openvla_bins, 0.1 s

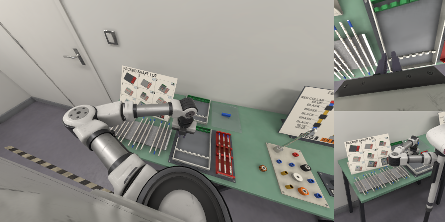R 83 135 615, 0 66 75, 96 21 -18, 14. Base. Head 16 49. Camera 1444, 0 -66 -75

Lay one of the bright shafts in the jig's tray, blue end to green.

111 127 132 128 128 128 32 128 128 128 128 128
